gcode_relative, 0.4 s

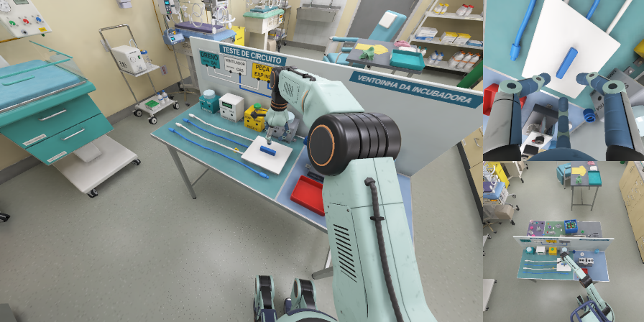R 606 122 122, -1 -1 -100, 89 -47 0, 47, tips 0 -32 147, 27 16 147, -27 15 146. Base. Head 5 50. Camera 56 216 600, 64 5 -76, 8 -100 0

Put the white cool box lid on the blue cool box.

G91 G1 X11.3 Y7.6 Z-27.1 A0.4 B0.2 C0.6 S46.8
